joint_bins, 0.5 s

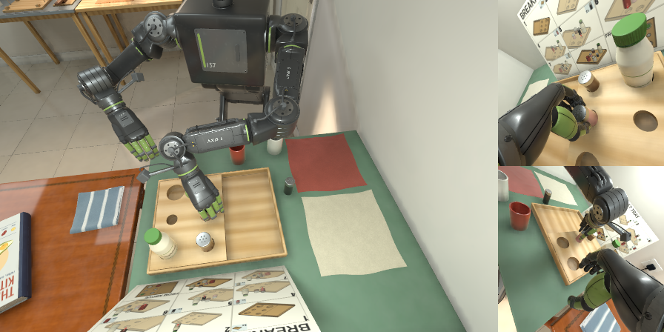R joints 37 54 -22 126 76 -86 1, 402 -203 922, 0 0 -100, 65 76 0, 62, tips 15 8 124, 21 86 126, 4 86 125, -12 86 122, -27 85 110. L joints 77 2 -87 72 43 -103 111, 555 1 830, 0 0 -100, -72 -70 0, 29, tips 15 -24 124, 21 -69 125, 4 -69 125, -12 -64 122, -27 -87 110. Torso joints 352. Base. Camera 818 195 1465, -57 -10 -82, -13 99 -3

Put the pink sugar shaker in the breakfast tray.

128 128 128 127 128 128 128 166 128 128 128 128 128 128 128 128 128 128 128 128 128 128 128 126 127 128 126 127 129 128 39 128 128 128 128 128 128 128 128 128 128 128 128 128 128 128 128 128 128 128
